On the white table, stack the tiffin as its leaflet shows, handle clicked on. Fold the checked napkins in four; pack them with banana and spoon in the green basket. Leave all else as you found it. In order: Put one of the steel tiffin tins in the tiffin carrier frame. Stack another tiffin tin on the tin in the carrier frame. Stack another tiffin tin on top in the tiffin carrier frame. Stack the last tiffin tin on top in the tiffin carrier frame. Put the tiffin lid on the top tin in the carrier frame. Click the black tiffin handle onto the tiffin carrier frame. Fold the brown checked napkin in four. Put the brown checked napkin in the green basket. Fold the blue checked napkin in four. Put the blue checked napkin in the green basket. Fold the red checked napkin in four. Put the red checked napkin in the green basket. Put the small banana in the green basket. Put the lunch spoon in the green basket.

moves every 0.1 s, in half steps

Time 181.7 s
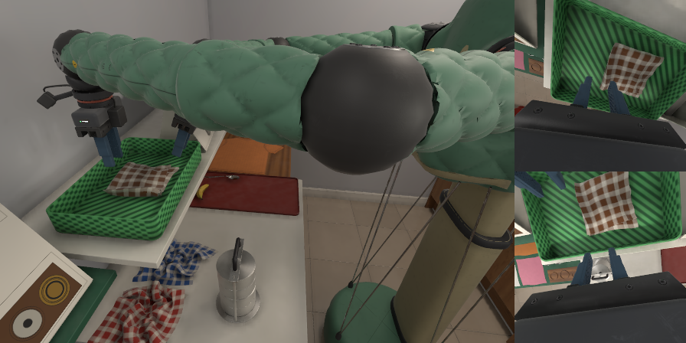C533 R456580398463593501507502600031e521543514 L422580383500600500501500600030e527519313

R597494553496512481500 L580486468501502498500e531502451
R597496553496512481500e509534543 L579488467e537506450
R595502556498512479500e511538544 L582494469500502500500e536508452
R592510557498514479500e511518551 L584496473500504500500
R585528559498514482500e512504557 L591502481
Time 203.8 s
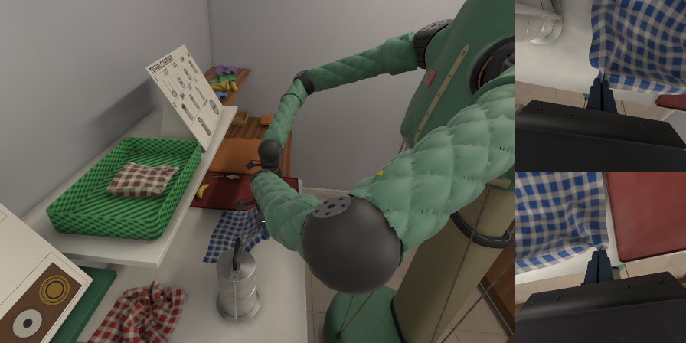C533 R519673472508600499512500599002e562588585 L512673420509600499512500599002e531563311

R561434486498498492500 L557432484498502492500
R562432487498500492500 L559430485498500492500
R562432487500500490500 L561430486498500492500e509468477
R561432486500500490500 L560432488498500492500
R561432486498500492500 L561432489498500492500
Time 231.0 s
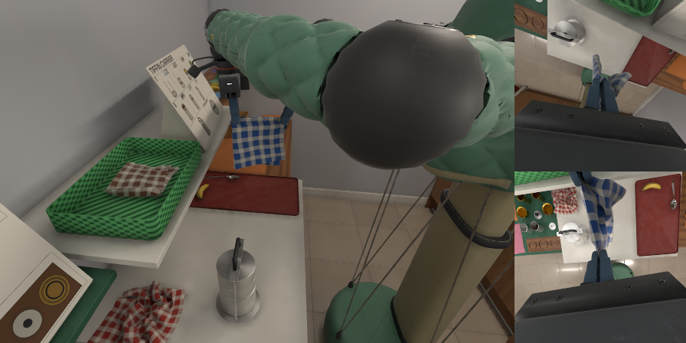C533 R516570423462592500499500600003e527544546 L485570423509600501499499600006e531514307

R432424482500498507500e497368501 L429424480499498509500e493476517
R419444490499500504500e501422496 L417446486500498507500
R406464496498500503500e501472496 L405462493
R401480499498498503500e498500496 L402480498499498504500
R397488502 L396488499498498506500
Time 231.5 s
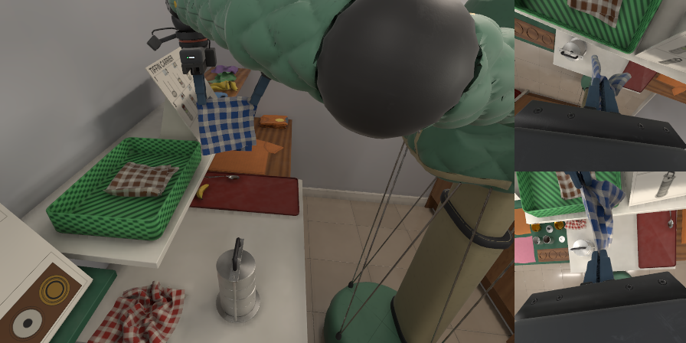C533 R494557420458591499498500600003e527524545 L463558419506600501497499600006e529510312

R400492501499498504500 L401492499
R405494500 L405496497501500506500
R405490500499500504500 L405488497500498507500
R407492501499500504500 L408490499e464508570
R412494505 L413494503e466506574
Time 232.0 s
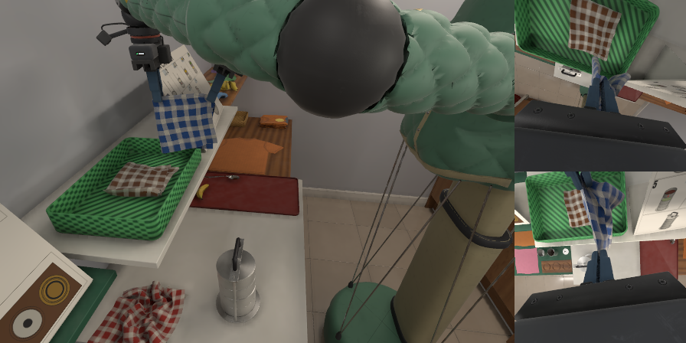C533 R468556419456590499497500600003e526523541 L437556418503600500496500600006e522510324

R422498507 L422496507499500504500e467508572
R429498512 L428496509e466512574
R436502512 L435500509e469514573
R436504512 L437502510e471516577
R437504510 L439502511e469516583
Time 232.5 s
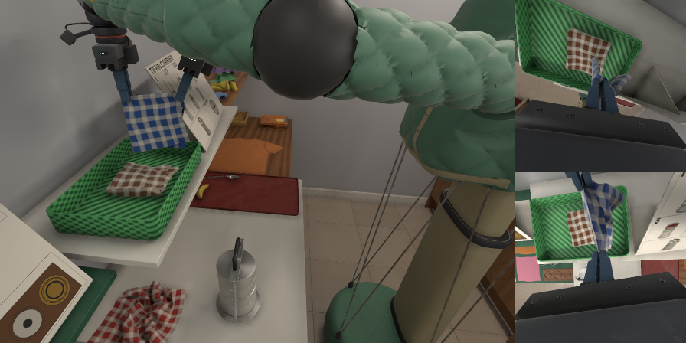C533 R449556421455589499497500600003e525523537 L418557419502600500496500600006e516510337

R439502511 L440502509
R452504510 L451502507
R464502509 L465500508
R483500507 L484498506
R497498505
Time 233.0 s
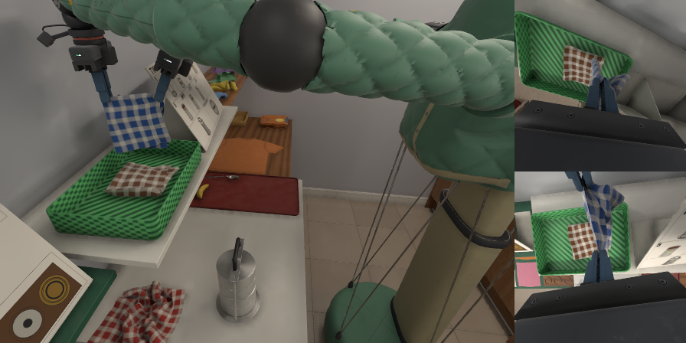C533 R437557422455589499497500600003e524523533 L406558420502600500496500600005e512511348

L503494502
hold
hold
hold
hold
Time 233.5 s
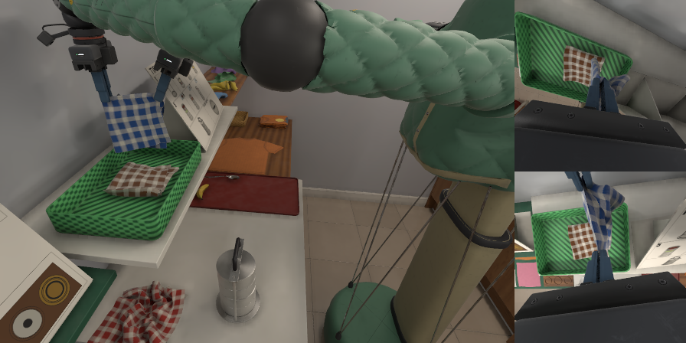C533 R437557422455589499497500600003e524523533 L406558420501600500496500600006e512511349

hold
L503496502
hold
hold
hold
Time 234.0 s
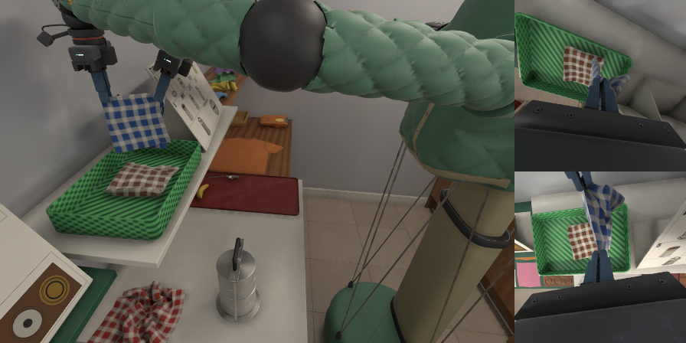C533 R437557422455589499497500600003e524523533 L406558420501600500496500600006e512511349

hold
hold
hold
hold
R503510502 L505506503
R505522503 L505518503
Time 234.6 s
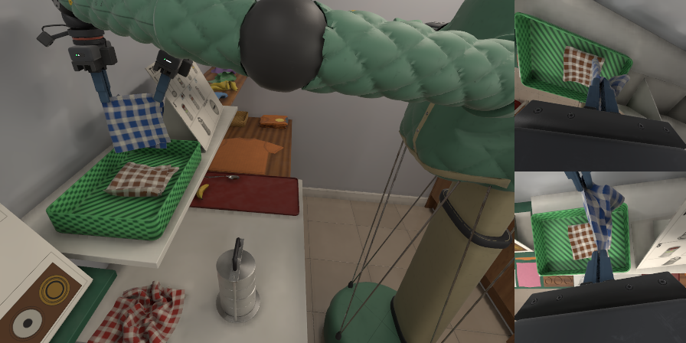C533 R437558422455589499497500600003e524524533 L406559420501600500496500600005e512511349

R505538503 L507532505
R503548502 L507542505
R503554499 L507548500e492532522
R503552495 L506546495
R504544488 L506536487
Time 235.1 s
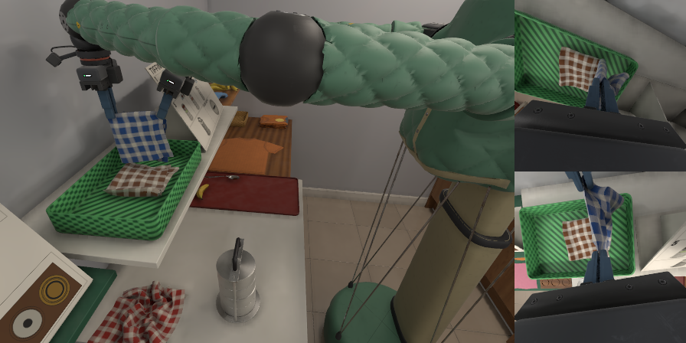C533 R437570421455589499497500600003e523530533 L407570420501600500496500600005e512516346

R505534482 L505532482
R505532475 L505530475
R505530472 L505530472
R505528472 L505526472
R505526472 L504526473
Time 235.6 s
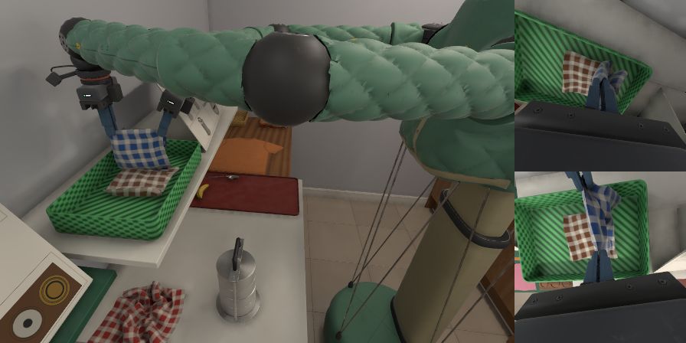C533 R438579414455589499497500600003e522534527 L407578413501600500496500600005e513521341

R505526472 L503526471
R503524471 L503524471e496524509
R504524469 L504524469e497520508
R506522467 L504522469
R507518473 L505518472
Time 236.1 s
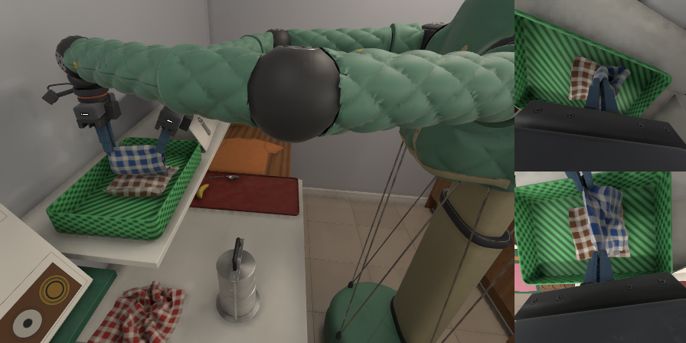C533 R438586406455589499497500600003e521538520 L407586405501600500496500600005e515524335

R505512479499498502500 L505514479
R502506490 L504506491
hold
hold
hold
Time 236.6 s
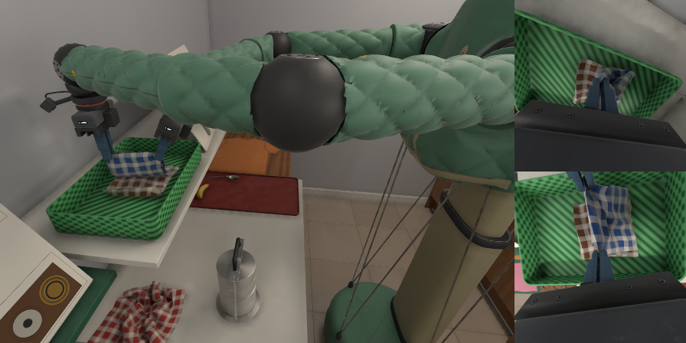C533 R438588403455589498496500600003e521539518 L407588402501600500496500600005e516525333

hold
R504496501
R506496499 L503496499
R507494500
hold
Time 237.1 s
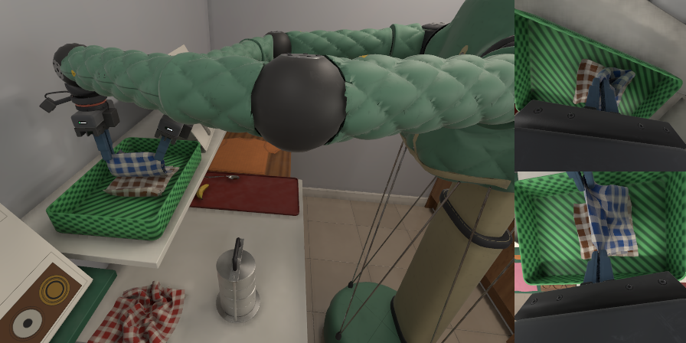C533 R438588403455589498496500600003e521539517 L407588401501600500496500600005e516525333

hold
hold
R503504492 L503502492
R502512480 L502510480
R503520468e498532447 L501518467
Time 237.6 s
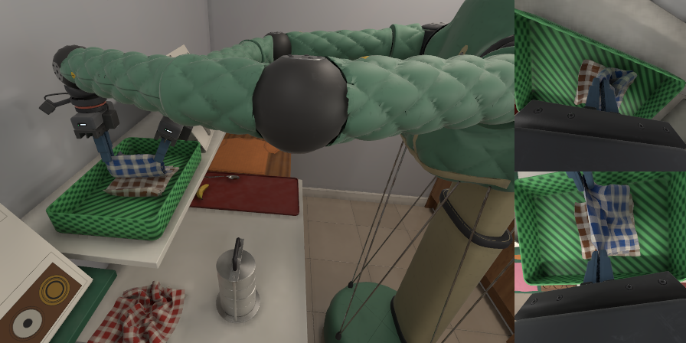C533 R438590401455589498496500600003e521539515 L408589400501600500496500600005e516526332

R502522462 L501522464
R501524464 L501524464
R503520468 L500522468
R503520475 L500520476
R503520478 L502520480
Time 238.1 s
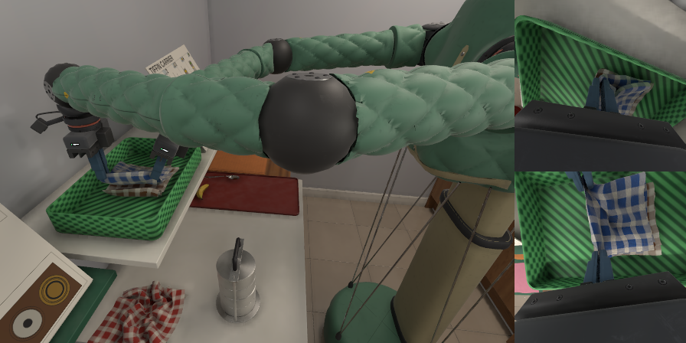C533 R437596392455589498496500600003e521544507 L407596390501600500496500600005e518529327

R504520481 L504520481e492522519
R503520482 L502520480e495518518
R504518481 L503518482
R504516481 L501516484
R502506490 L501506491
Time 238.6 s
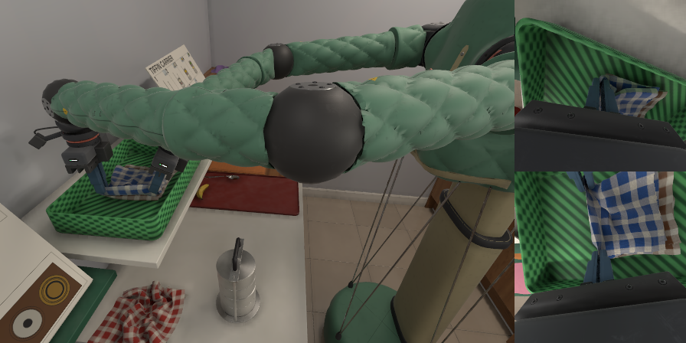C533 R437602386455589498496500600003e521547500 L407602385501600500496500600005e519531325

hold
hold
hold
R505496503
hold
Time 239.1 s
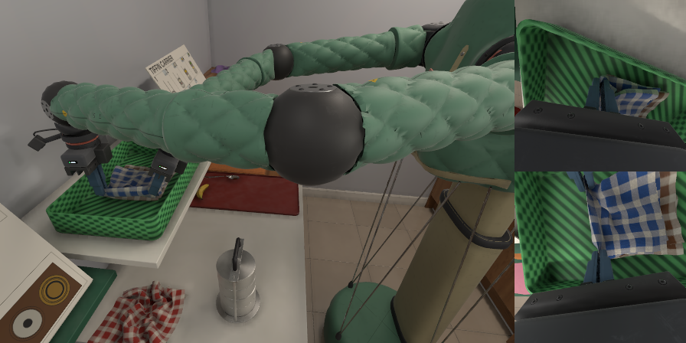C533 R437603386455589498496500600003e521547500 L407602385501600500496500600005e519532325

hold
R503496502 L503496502
hold
hold
R504496498500500500511 L501496498500500500510
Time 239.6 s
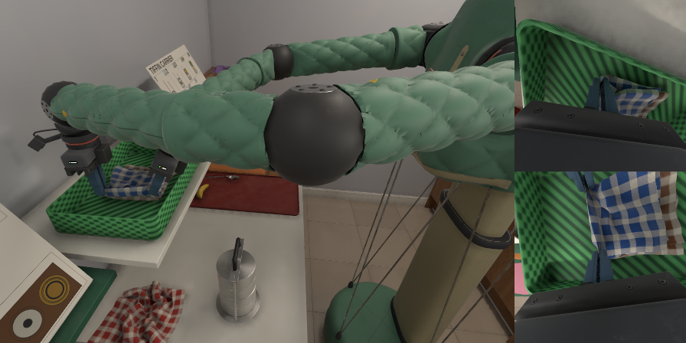C533 R437603386455589498496500600003e521547500 L407603385501600500496500600005e519532325

R503496492500500500518 L502496494500500500515
R504496488 L501494488
R502494487500500500520 L502494487501500503504
R502494487 L502494487
R501492488 L502494487500500500500
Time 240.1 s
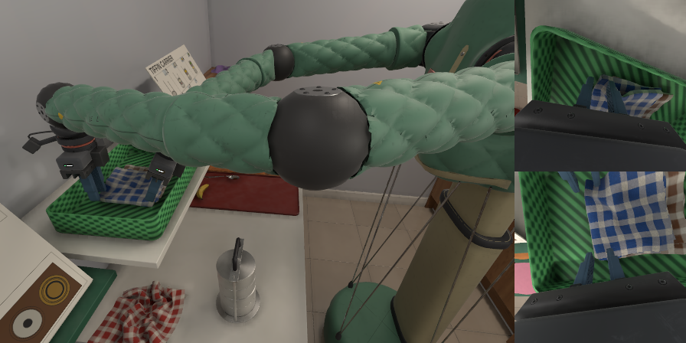C533 R437602382455589498496500600025e521546497 L406602381500600501496499600024e520532323

R501490491 L502490490
R503486495500500500504 L503484492500500500504
R504474501 L502472497
R507462507 L503462499
R509454511 L504454501
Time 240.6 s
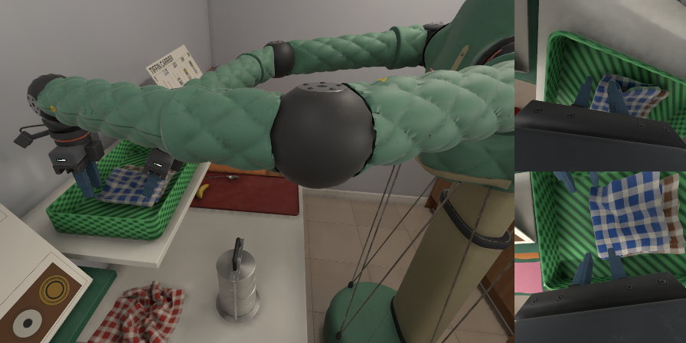C533 R437597382455589499496500600029e521544496 L406597379500600501496499600028e521530322

R511452512 L504452501e488486528
R511446515 L508446503e485488529
R512442521 L508440506e484486530
R516440523 L512440508
R516440523 L512440508
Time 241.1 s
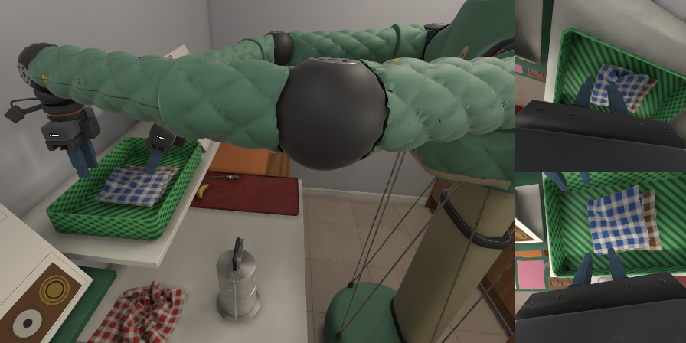C533 R440583386455589498496500600029e521537501 L407583380500600501496499600028e522524321

R514450519 L510450507
R513466514 L508466506
R508482506 L505480503
hold
hold
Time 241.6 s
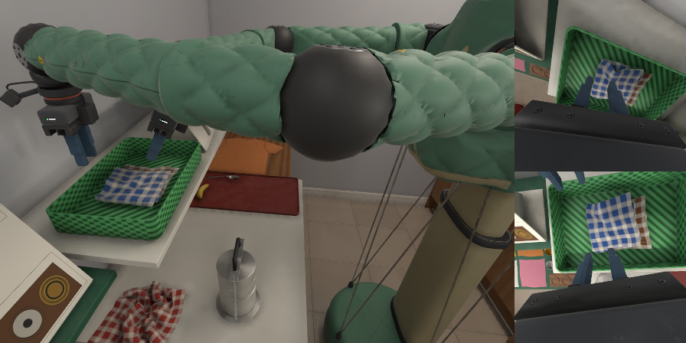C533 R441578388455589499496500600029e520533504 L408578380501600501496499600028e522521321

R503496502
R507496505 L505494503
R516494511498504499500 L514494500
R529496518498508496503 L527494497
R550494530497512491500e501524516 L544494489500502500500
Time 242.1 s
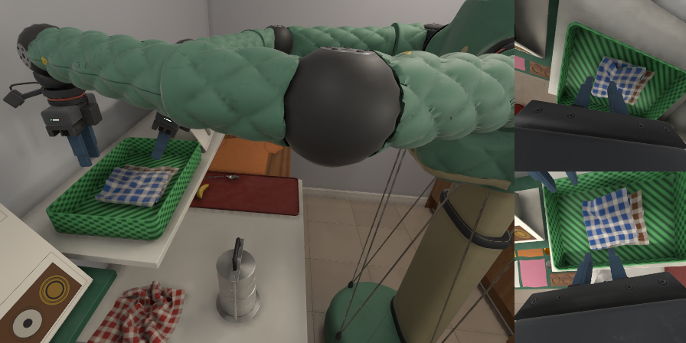C533 R444578390457590499500501600030e520533506 L411577380500600501496499600028e523521318

R569496541496516488504 L561492486500504500503
R585496549494522484500 L571492481500504500500e522506462
R595496556495524482500 L580494480500504500500e529506454
R600496559494526481500 L585494479500504500500e529504454
R598498558494526481503 L585496479499504497500e534506455
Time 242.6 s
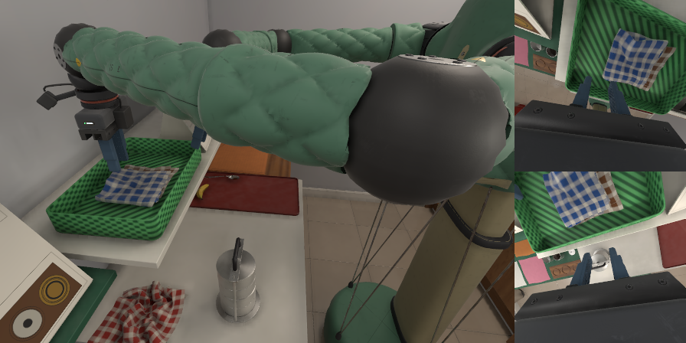C533 R466577403469595502520504598036e521538521 L430577374500600500500500600031e534520302

R597504560495526479500 L586496482499506497500
R592512561495526479500 L588502485
R580530560493530483500 L589506491500504500500
R568550559489532488500 L593512496
R552568558488532489500 L590516504e528514471
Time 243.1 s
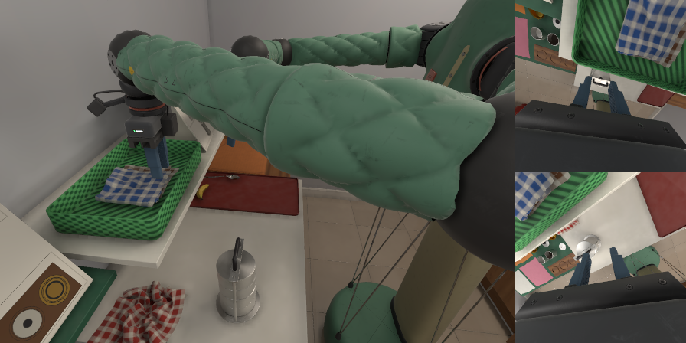C533 R487585418483599500545507589036e525548538 L453579371500600500503500600031e547522288

R539578556488532492500 L585520510501502498500e524510475
R528584554489530495500 L582522515e522510479
R526590554489530495500 L583526514
R525588551489530495500 L582526515498502499500
R526586550489530495500 L580524514
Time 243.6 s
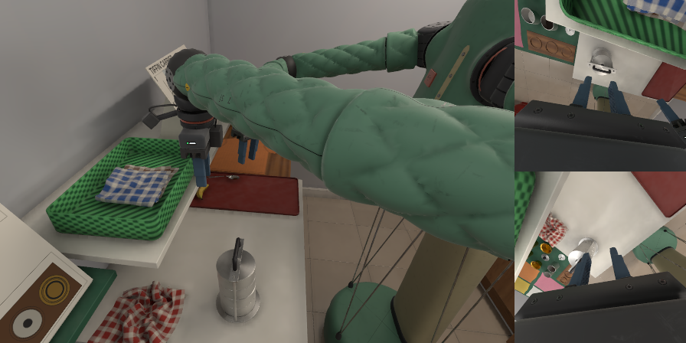C533 R493608431488599494568513573036e534566554 L473586374500600500505500600031e556524279

R525586549489530495500e544574545 L582524515
R524590550489530495500e549576546 L583526514501502498500
R520590545489530495500 L582528515
R513594538488532496500 L577530515
R503598527486532495500 L566528514e509508494
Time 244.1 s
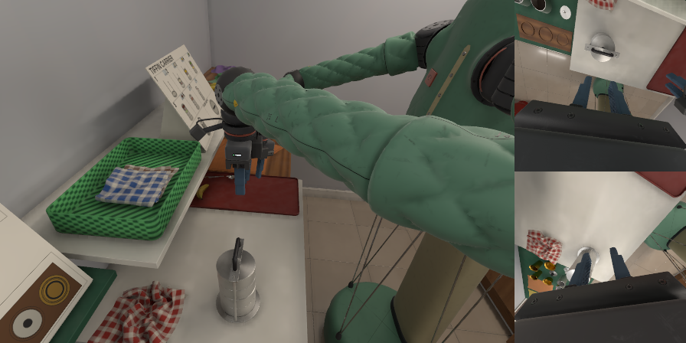C533 R497632442489599487585516550036e546583567 L493594378500600500506500600031e563528273

R493600517485532494500 L552524512500502500500
R482598505486532493500 L538518509
R473594496485534494500 L530516509
R469594488485532494500 L527518507
R465596483485532494500 L527518507
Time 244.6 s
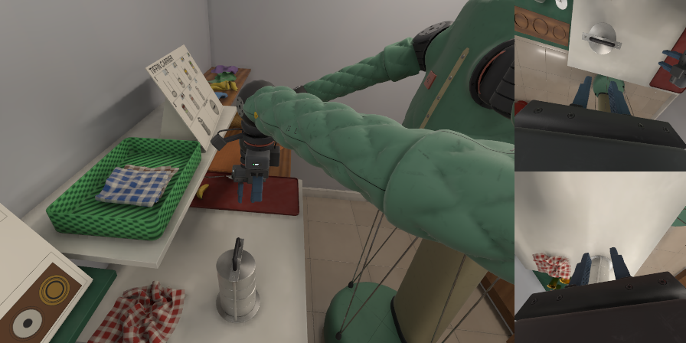C533 R491658442491597477597514521036e555601567 L501599379501600500507500600031e566529272

R463594479485530494500 L526516508
R463590479483530496500 L524516507
R460592480483532496500e522552447 L524516507
R460586477485530494500 L522516508
R458574469486526495500 L520516509
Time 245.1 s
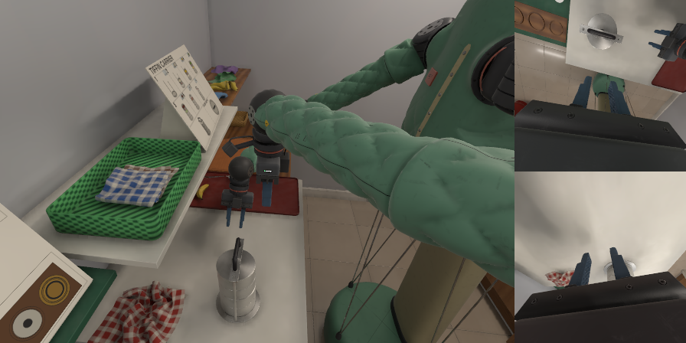C533 R480682436489594467599509493036e561614557 L507604381500600500507500600031e566530271

R452558460487522498500 L522520508
R444534451488518499500 L517514507
R443520446488512499500 L517514507
R442510443490510500500 L518512510
R444506444490510500500 L518512510
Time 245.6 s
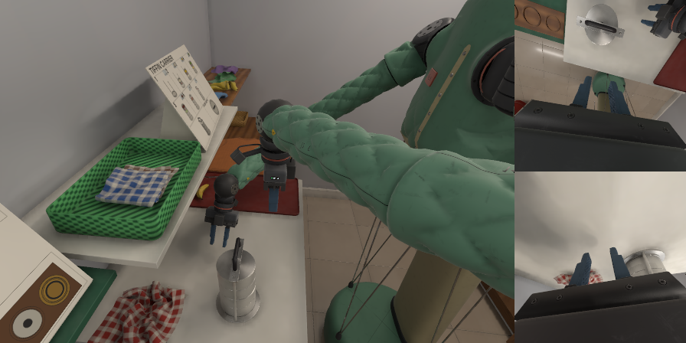C533 R466691422486590459598505479036e558620540 L511609382501600500507500600031e566532271

R443504441491510499500 L515512510
R442506443491510499500 L516512509
R442506443490510500500 L518512510
R444508444490510500500 L518514510
R447506444490508500500 L516512509
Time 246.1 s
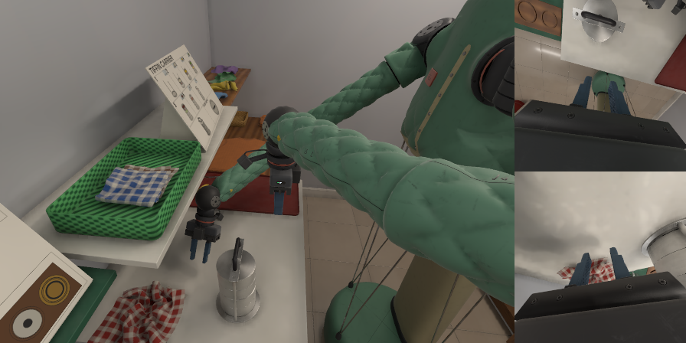C533 R450694407484587453595502470036e553619519 L514613384501600500507500600031e566533272

R449504447493508500500 L514510507
R461502461494508501500 L512508508
R473498472494506501500 L510506507
R490498490
hold
